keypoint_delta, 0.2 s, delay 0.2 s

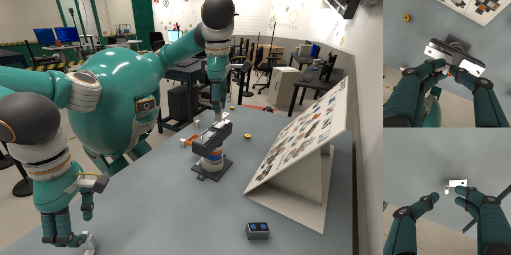R -223 347 227, 0 100 0, -2 0 -100, 28, tips 0 -23 145, 12 22 147, -12 22 147. L 72 221 506, 6 100 7, -24 8 -97, 1, tips 0 10 144, 12 -10 146, -12 -5 145. Base. Camera 433, -1 50 87, 100 2 0

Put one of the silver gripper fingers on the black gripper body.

Rt500500500i500500500m500500500 L505507497493499509491499500t500490495i500513494m500504498
